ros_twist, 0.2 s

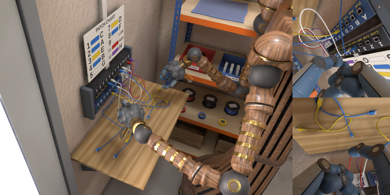R 567 -98 204, 57 7 -82, 65 58 50, 0, tips 0 20 149, 34 0 179, 0 -24 107, -34 0 179. L 673 285 299, 64 -73 -22, 72 68 -17, 0, tips 0 -21 146, 8 0 178, 0 24 104, -6 2 178. Base. Camera 266 1226 1254, 22 -72 -66, -94 -34 5

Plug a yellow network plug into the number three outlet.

right_twist: {linear: {x: 0.000, y: 0.000, z: 0.000}, angular: {x: 0.00, y: 0.00, z: 0.00}}
right_gripper: {position: 0.000}
right_thumb: {thumb_x: 0.000, thumb_y: 0.000, thumb_z: 0.000}
right_index: {index_x: 0.000, index_y: 0.000, index_z: 0.000}
right_middle: {middle_x: 0.000, middle_y: 0.000, middle_z: 0.000}
right_ring: {ring_x: 0.000, ring_y: 0.000, ring_z: 0.000}
left_twist: {linear: {x: -0.055, y: 0.112, z: -0.046}, angular: {x: -0.07, y: 0.70, z: 0.00}}
left_gripper: {position: 0.000}
left_thumb: {thumb_x: 0.000, thumb_y: 0.000, thumb_z: 0.000}
left_index: {index_x: 0.000, index_y: 0.000, index_z: 0.000}
left_middle: {middle_x: 0.000, middle_y: 0.000, middle_z: 0.000}
left_ring: {ring_x: 0.000, ring_y: 0.000, ring_z: 0.000}
cmd_vel: {linear: {x: 0.000, y: 0.000}, angular: {z: 0.00}}
